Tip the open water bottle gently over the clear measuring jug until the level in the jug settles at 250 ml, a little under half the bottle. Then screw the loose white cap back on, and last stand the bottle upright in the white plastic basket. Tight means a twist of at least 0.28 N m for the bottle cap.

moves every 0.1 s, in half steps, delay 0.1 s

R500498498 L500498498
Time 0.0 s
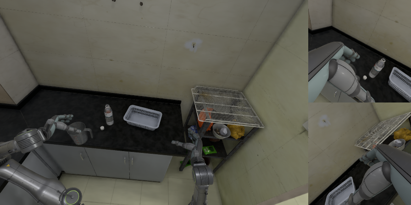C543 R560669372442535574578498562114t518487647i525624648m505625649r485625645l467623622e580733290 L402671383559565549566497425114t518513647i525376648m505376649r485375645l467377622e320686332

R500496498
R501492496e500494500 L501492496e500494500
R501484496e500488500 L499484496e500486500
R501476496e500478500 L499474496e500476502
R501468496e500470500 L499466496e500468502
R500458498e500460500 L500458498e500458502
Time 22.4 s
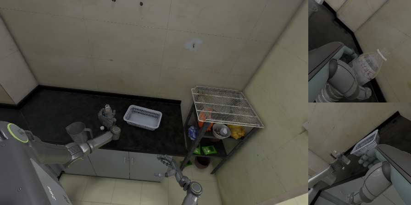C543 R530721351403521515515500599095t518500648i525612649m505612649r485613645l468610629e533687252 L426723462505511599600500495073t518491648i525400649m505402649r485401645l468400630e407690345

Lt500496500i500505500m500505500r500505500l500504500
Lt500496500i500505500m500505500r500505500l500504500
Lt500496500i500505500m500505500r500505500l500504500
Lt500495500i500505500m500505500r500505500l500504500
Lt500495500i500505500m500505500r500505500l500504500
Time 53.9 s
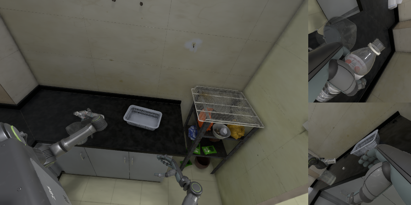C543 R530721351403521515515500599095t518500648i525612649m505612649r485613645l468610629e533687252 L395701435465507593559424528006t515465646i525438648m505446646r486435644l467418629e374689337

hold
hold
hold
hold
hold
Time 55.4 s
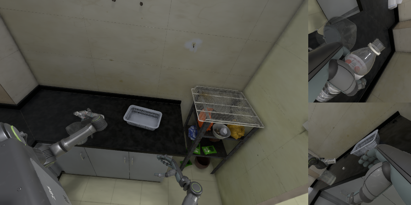C543 R530721351403521515515500599095t518500648i525612649m505612649r485613645l468610629e533687252 L395701435465507593559424528006t515465646i525438648m505446646r486435644l467418629e374689337

hold
hold
hold
hold
hold
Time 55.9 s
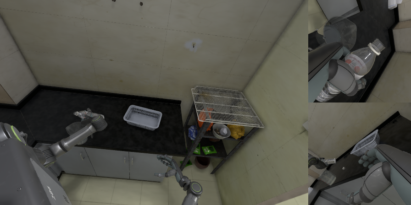C543 R530721351403521515515500599095t518500648i525612649m505612649r485613645l468610629e533687252 L395701435465507593559424528006t515465646i525438648m505446646r486435644l467418629e374689337

hold
hold
hold
hold
hold
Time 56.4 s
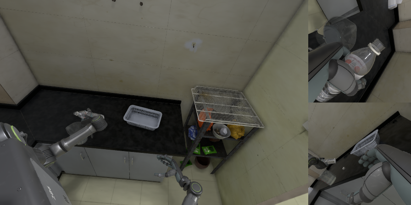C543 R530721351403521515515500599095t518500648i525612649m505612649r485613645l468610629e533687252 L395701435465507593559424528006t515465646i525438648m505446646r486435644l467418629e374689337

hold
hold
hold
hold
hold
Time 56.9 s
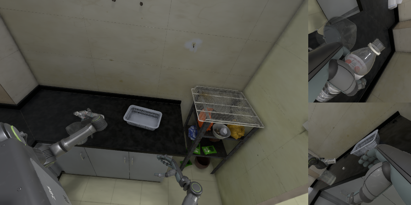C543 R530721351403521515515500599095t518500648i525612649m505612649r485613645l468610629e533687252 L395701435465507593559424528006t515465646i525438648m505446646r486435644l467418629e374689337

hold
hold
hold
hold
hold
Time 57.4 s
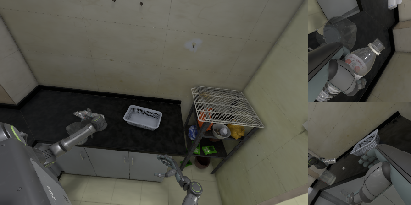C543 R530721351403521515515500599095t518500648i525612649m505612649r485613645l468610629e533687252 L395701435465507593559424528006t515465646i525438648m505446646r486435644l467418629e374689337

hold
hold
hold
hold
hold
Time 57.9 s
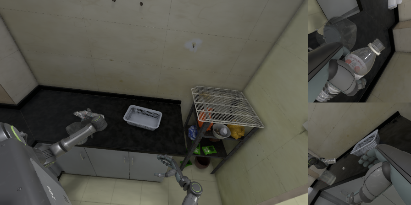C543 R530721351403521515515500599095t518500648i525612649m505612649r485613645l468610629e533687252 L395701435465507593559424528006t515465646i525438648m505446646r486435644l467418629e374689337

hold
hold
hold
hold
hold
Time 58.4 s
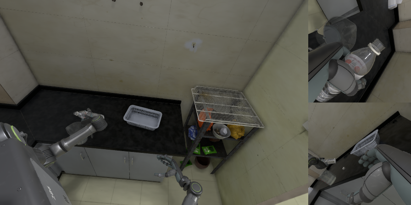C543 R530721351403521515515500599095t518500648i525612649m505612649r485613645l468610629e533687252 L395701435465507593559424528006t515465646i525438648m505446646r486435644l467418630e374689337

hold
hold
hold
hold
hold
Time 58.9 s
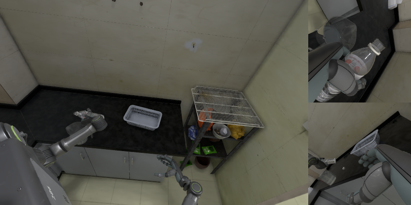C543 R530721351403521515515500599095t518500648i525612649m505612649r485613645l468610629e533687252 L395701435465507593559424528006t515465646i525438648m505446646r486435644l467418629e374689337

hold
hold
hold
hold
hold
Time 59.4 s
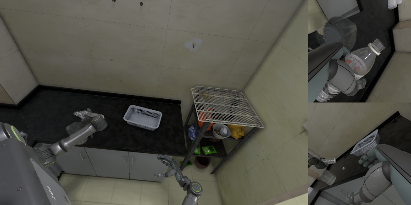C543 R530721351403521515515500599095t518500648i525612649m505612649r485613645l468610629e533687252 L395701435465507593559424528006t515465646i525438648m505446646r486435644l467418629e374689337

hold
hold
hold
hold
hold
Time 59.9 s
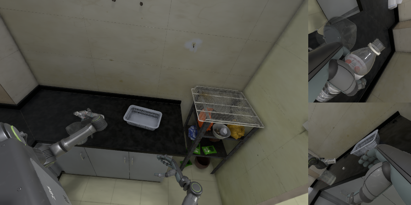C543 R530721351403521515515500599095t518500648i525612649m505612649r485613645l468610629e533687252 L395701435465507593559424528006t515465646i525438648m505446646r486435644l467418629e374689337

hold
hold
hold
hold
hold
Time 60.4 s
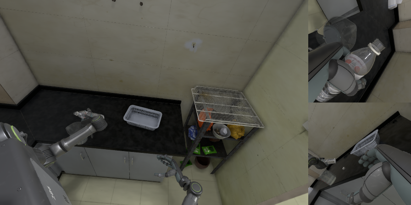C543 R530721351403521515515500599095t518500648i525612649m505612649r485613645l468610629e533687252 L395701435465507593559424528006t515465646i525438648m505446646r486435644l467418629e374689337

hold
hold
hold
hold
hold
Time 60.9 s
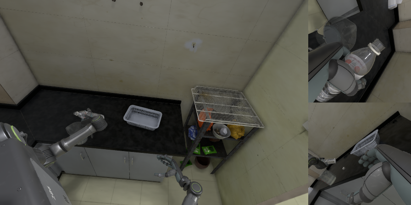C543 R530721351403521515515500599095t518500648i525612649m505612649r485613645l468610629e533687252 L395701435465507593559424528006t515465646i525438648m505446646r486435644l467418629e374689337

hold
hold
hold
hold
hold
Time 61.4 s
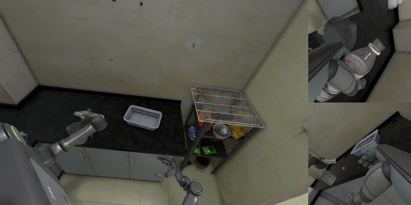C543 R530721351403521515515500599095t518500648i525612649m505612649r485613645l468610629e533687252 L395701435465507593559424528006t515465646i525438648m505446646r486435644l467418629e374689337

hold
hold
hold
hold
hold
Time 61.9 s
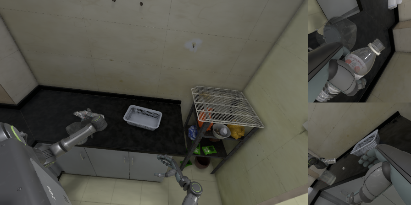C543 R530721351403521515515500599095t518500648i525612649m505612649r485613645l468610629e533687252 L395701435465507593559424528006t515465646i525438648m505446646r486435644l467418629e374689337

hold
hold
hold
hold
hold
